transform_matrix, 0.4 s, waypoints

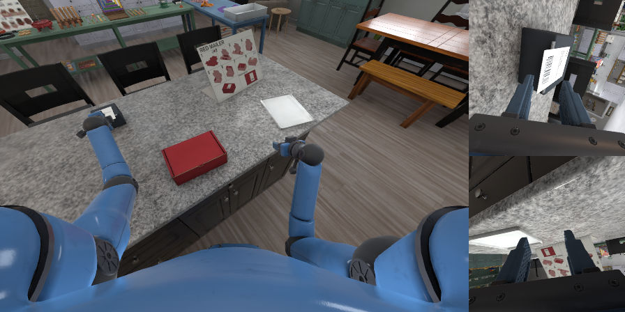R 566 -216 1116, 74 17 -65, -22 97 -1, 50. L 719 673 1123, 70 51 -50, 41 29 87, 40. Base. Head 0 55. Camera 103 0 1682, 57 0 -82, 0 -100 0
right matrix: -0.635 -0.224 0.740 0.566 -0.151 0.975 0.166 -0.216 -0.758 -0.007 -0.652 1.116; gripper: 0.050
left matrix: -0.587 0.406 0.700 0.719 0.809 0.293 0.509 0.673 0.002 0.866 -0.501 1.123; gripper: 0.040
base: 0.000 0.000 0.000
head: 0.001 0.961

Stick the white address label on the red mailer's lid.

right matrix: -0.634 -0.224 0.740 0.566 -0.151 0.975 0.166 -0.216 -0.758 -0.007 -0.652 1.116
left matrix: -0.587 0.407 0.700 0.751 0.809 0.293 0.509 0.697 0.002 0.865 -0.501 1.102
